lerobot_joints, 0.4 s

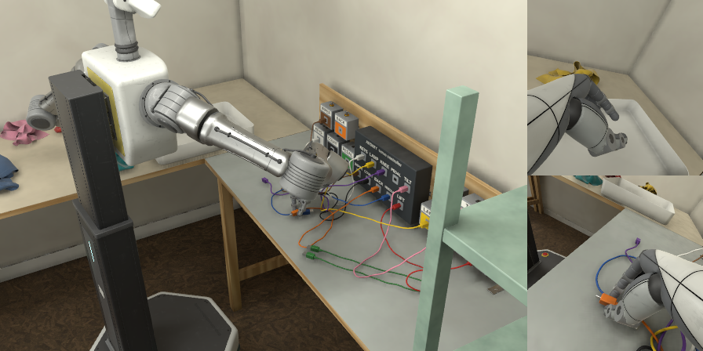R joints 38 67 -63 111 104 -53 -48, 448 -264 823, -25 0 -97, 6 100 -1, 3, tips 16 36 134, 17 64 136, 7 47 80, -11 44 71. L joints -40 46 -13 140 -37 -57 151, 381 421 981, 83 -22 -51, -26 -97 0, 13, tips 15 -30 134, 16 -71 135, 7 -47 80, -11 -43 71. Torso joints 791. Base. Camera -466 -1555 1916, 45 73 -52, 84 -54 -4
{"right_j1.pos": 37.8, "right_j2.pos": 67.0, "right_j3.pos": -63.2, "right_j4.pos": 110.5, "right_j5.pos": 104.0, "right_j6.pos": -53.4, "right_j7.pos": -48.0, "right_grip.pos": 3, "right_thumb_x.pos": 16.2, "right_thumb_y.pos": 36.1, "right_thumb_z.pos": 134.2, "right_index_x.pos": 16.9, "right_index_y.pos": 63.8, "right_index_z.pos": 135.7, "right_middle_x.pos": 7.1, "right_middle_y.pos": 47.1, "right_middle_z.pos": 79.8, "right_ring_x.pos": -10.7, "right_ring_y.pos": 43.7, "right_ring_z.pos": 71.3, "left_j1.pos": -39.5, "left_j2.pos": 46.2, "left_j3.pos": -13.2, "left_j4.pos": 140.0, "left_j5.pos": -37.4, "left_j6.pos": -57.1, "left_j7.pos": 150.8, "left_grip.pos": 12, "left_thumb_x.pos": 15.2, "left_thumb_y.pos": -30.1, "left_thumb_z.pos": 133.9, "left_index_x.pos": 16.4, "left_index_y.pos": -71.2, "left_index_z.pos": 135.3, "left_middle_x.pos": 7.0, "left_middle_y.pos": -46.9, "left_middle_z.pos": 79.7, "left_ring_x.pos": -11.1, "left_ring_y.pos": -43.4, "left_ring_z.pos": 71.4, "t1.pos": 790.5, "forward.pos": 0.0, "left.pos": 0.0, "turn_left.pos": 0.0}

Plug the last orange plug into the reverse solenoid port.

{"right_j1.pos": 37.6, "right_j2.pos": 67.9, "right_j3.pos": -62.9, "right_j4.pos": 111.7, "right_j5.pos": 103.8, "right_j6.pos": -52.1, "right_j7.pos": -44.7, "right_grip.pos": 0, "right_thumb_x.pos": 17.1, "right_thumb_y.pos": 47.1, "right_thumb_z.pos": 131.2, "right_index_x.pos": 18.9, "right_index_y.pos": 52.8, "right_index_z.pos": 131.7, "right_middle_x.pos": 7.1, "right_middle_y.pos": 47.2, "right_middle_z.pos": 75.0, "right_ring_x.pos": -10.7, "right_ring_y.pos": 43.7, "right_ring_z.pos": 66.0, "left_j1.pos": -39.5, "left_j2.pos": 46.2, "left_j3.pos": -13.2, "left_j4.pos": 140.0, "left_j5.pos": -37.4, "left_j6.pos": -57.0, "left_j7.pos": 150.8, "left_grip.pos": 13, "left_thumb_x.pos": 15.5, "left_thumb_y.pos": -30.0, "left_thumb_z.pos": 133.9, "left_index_x.pos": 16.7, "left_index_y.pos": -70.6, "left_index_z.pos": 135.1, "left_middle_x.pos": 6.2, "left_middle_y.pos": -47.1, "left_middle_z.pos": 79.8, "left_ring_x.pos": -11.1, "left_ring_y.pos": -43.1, "left_ring_z.pos": 70.8, "t1.pos": 790.5, "forward.pos": 0.2, "left.pos": 0.0, "turn_left.pos": 0.0}
